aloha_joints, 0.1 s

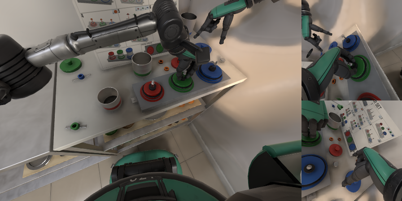R joints 125 62 -107 74 129 -70 -56, 597 -333 111, 0 1 -100, 46 89 1, 69, tips 15 -12 123, 15 101 125, 6 43 77, -10 40 66, -21 39 60. L joints 96 9 -79 97 72 -64 19, 440 -188 61, -2 -2 -100, -35 93 -1, 19, tips 15 -28 124, 23 -63 125, 5 -62 125, -10 -43 56, -22 -42 51. Torso joints 151. Base. Camera 182 -12 351, 48 -10 -87, -14 -99 4
[1.675, 0.163, -1.383, 1.701, 1.258, -1.119, 0.338, 0.20, 0.015, -0.028, 0.124, 0.023, -0.063, 0.125, 0.005, -0.062, 0.125, -0.010, -0.043, 0.056, -0.022, -0.042, 0.051, 2.174, 1.088, -1.876, 1.299, 2.254, -1.228, -0.981, 0.72, 0.015, -0.012, 0.123, 0.015, 0.101, 0.125, 0.006, 0.043, 0.077, -0.010, 0.040, 0.066, -0.021, 0.039, 0.060, 0.151, 0.000, 0.000, 0.000]

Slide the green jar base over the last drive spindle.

[1.674, 0.163, -1.384, 1.701, 1.258, -1.118, 0.338, 0.04, 0.016, -0.047, 0.118, 0.022, -0.051, 0.122, 0.005, -0.054, 0.122, -0.011, -0.043, 0.056, -0.021, -0.041, 0.051, 2.173, 1.087, -1.876, 1.297, 2.253, -1.226, -0.977, 0.71, 0.015, -0.012, 0.123, 0.015, 0.102, 0.124, 0.006, 0.043, 0.075, -0.010, 0.041, 0.066, -0.021, 0.039, 0.060, 0.151, 0.000, 0.000, 0.000]
